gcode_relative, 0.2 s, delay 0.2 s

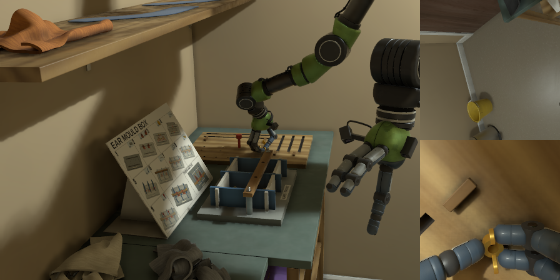R 359 -567 23, 0 0 -100, 95 30 0, 8, tips 0 -13 129, 12 11 130, -12 13 131. L 684 497 325, 66 30 -69, -63 -29 -72, 126, tips 0 75 145, 12 -74 147, -12 -74 147. Base. Camera 1128 1125 690, -30 -90 -31, -94 33 -5

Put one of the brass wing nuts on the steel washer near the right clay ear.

T1 G91 G1 X5.9 Y15.3 Z38.0 A0.0 B0.0 C2.4 S0.0
